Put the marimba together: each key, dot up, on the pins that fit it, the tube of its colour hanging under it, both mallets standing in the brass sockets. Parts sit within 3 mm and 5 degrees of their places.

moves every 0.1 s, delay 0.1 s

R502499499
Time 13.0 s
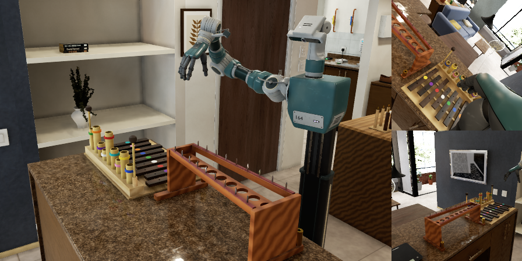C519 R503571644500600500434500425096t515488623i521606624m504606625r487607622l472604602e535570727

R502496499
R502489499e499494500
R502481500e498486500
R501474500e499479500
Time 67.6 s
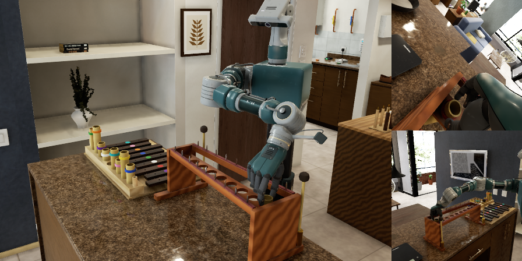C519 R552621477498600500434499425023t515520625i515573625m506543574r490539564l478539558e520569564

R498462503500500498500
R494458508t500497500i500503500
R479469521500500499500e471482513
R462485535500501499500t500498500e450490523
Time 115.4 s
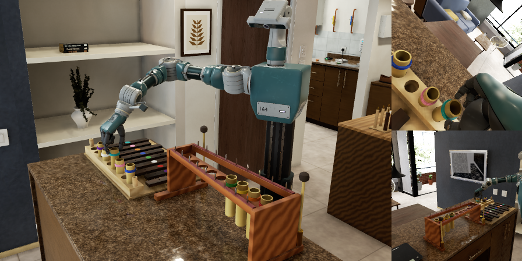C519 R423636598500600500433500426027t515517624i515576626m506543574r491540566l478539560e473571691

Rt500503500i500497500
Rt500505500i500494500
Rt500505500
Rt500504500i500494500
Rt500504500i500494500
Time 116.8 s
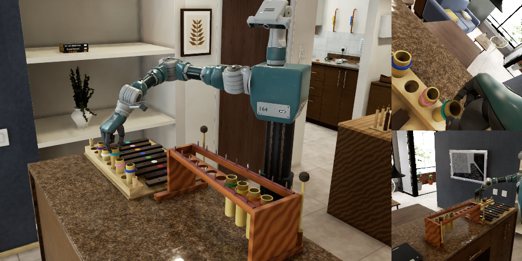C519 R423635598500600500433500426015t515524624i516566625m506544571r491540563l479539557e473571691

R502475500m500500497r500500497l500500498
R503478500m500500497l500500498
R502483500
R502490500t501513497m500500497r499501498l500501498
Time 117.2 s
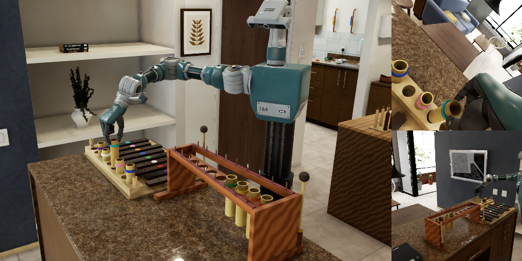C519 R424626598500600500433500426015t515525624i515566625m506544567r491540559l479539554e474571692

hold
hold
R502499501m500501499r500501499l500501499
R503498502
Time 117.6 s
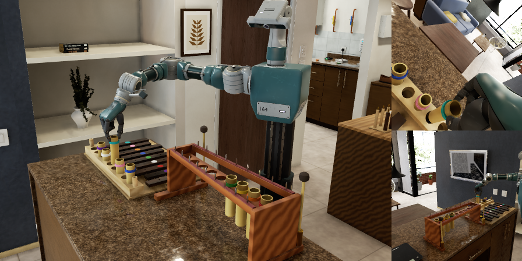C519 R424624598500600500433500426015t515525624i515566625m506544564r490541557l479540552e474571692

R511492506
R520486510500499500500r500501499l500501499
R530478515500498499500e514498519
R536473515500497499500e516498520
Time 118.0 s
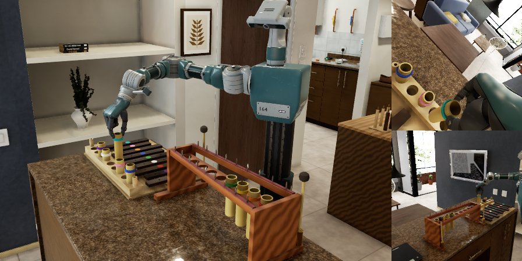C519 R427621600500600500433500426016t515525624i515566625m506545563r490541557l478541551e476570695

R540467503500497499500
R541463488501497499500
R541459473501497499500
R540458466500497500500
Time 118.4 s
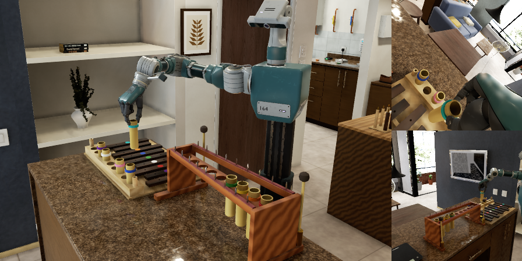C519 R444606601501600501436501423016t515525624i515566625m506545563r490542556l478542551e480569700

R541458463500497500500
R541459463500497499500
R543464461500497499500
R545471458500497500500
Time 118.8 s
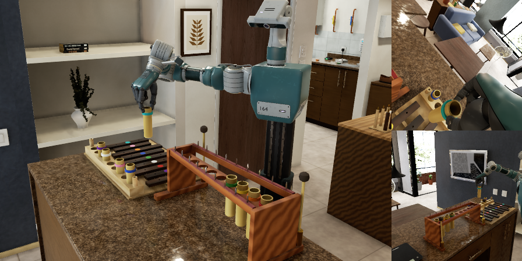C519 R460590586501600500439501420016t515525624i515566625m506545563r490542556l478542551e470572685

R546481454500496500500
R547489452500496500500e486498434
R547496451500496500500e492495436
R547498452500496500500
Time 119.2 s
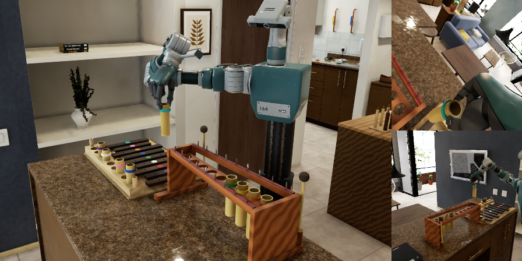C519 R478583567501600500444501417016t515525624i515566625m506545563r490542556l478542551e461573657

R547499452500496500500
R547499451500496500500
R547500451500496500500
R547500451500497500500
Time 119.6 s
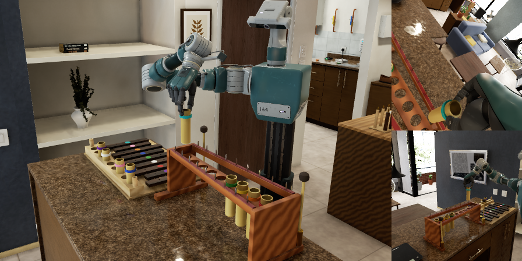C519 R497583547501600501448501414016t515525624i515566625m506545563r490542556l478542551e462570629

R547499451499497500500e522492444
R546501453499496500500
R541507458
R534515465500497500500
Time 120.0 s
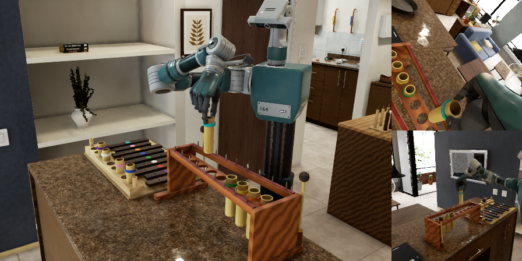C519 R516583527501600501453501412016t515525624i515566625m506545563r490542556l478542551e471567604

R523523477
R512528488
R505527497
R502522500
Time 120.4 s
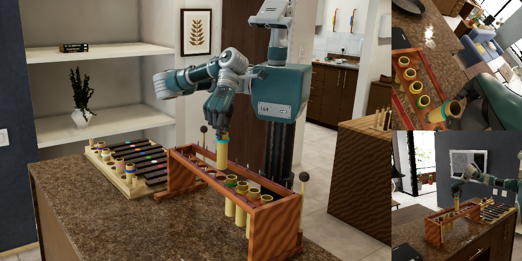C519 R524593518501600502454502411016t515525624i515566625m506545563r490542556l478542551e477571594

R502513500
hold
hold
R502499501
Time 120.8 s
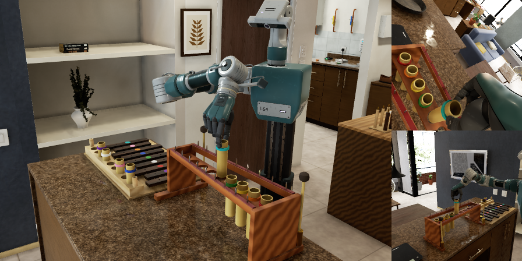C519 R524598518501600501454502411016t515525624i515566625m506545563r490542556l478542551e477574594

hold
R501502502499500500500
R501504502
R501505501
R502505500
